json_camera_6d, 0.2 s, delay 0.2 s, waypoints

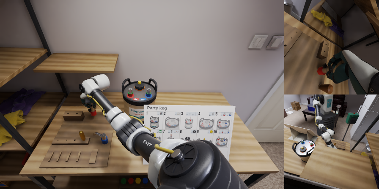R -303 67 826, 2 68 73, -96 -19 21, 16, tips 15 29 124, 24 61 125, 6 61 125, -10 42 56, -22 42 51. Base. Head -56 38. Camera 699, 2 -78 -63
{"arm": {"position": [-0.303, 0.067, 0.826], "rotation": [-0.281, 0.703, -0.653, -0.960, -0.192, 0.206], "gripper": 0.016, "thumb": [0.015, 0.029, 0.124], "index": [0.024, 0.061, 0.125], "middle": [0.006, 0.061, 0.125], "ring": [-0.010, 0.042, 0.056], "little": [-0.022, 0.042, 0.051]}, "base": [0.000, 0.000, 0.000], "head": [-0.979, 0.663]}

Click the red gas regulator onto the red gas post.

{"arm": {"position": [-0.267, 0.052, 0.798], "rotation": [-0.545, 0.622, -0.562, -0.836, -0.358, 0.415], "gripper": 0.002, "thumb": [0.016, 0.041, 0.120], "index": [0.023, 0.054, 0.123], "middle": [0.006, 0.056, 0.123], "ring": [-0.011, 0.044, 0.055], "little": [-0.021, 0.041, 0.052]}, "base": [0.000, -0.001, -0.001], "head": [-0.978, 0.663]}
